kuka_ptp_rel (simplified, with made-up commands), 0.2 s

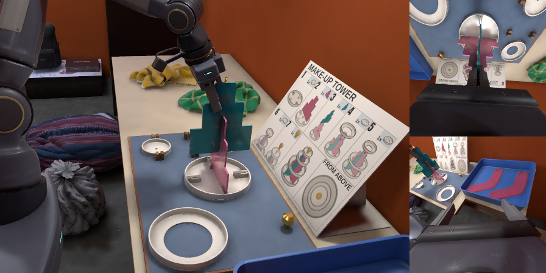R joints 49 -5 -7 115 50 71 66, 354 -364 275, 66 54 -52, 58 -81 -11, 110. L joints 30 18 39 100 -44 54 31, 510 264 229, 35 3 -93, -9 100 0, 4. Torso joints 499. Camera 348 -528 600, 15 86 -49, 99 -15 5

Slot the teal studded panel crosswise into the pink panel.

L: PTP_REL {A1 -0.05, A2 2.92, A3 -2.15, A4 3.40, A5 -4.67, A6 -5.14, A7 3.90}
L: GRIP(0.0)
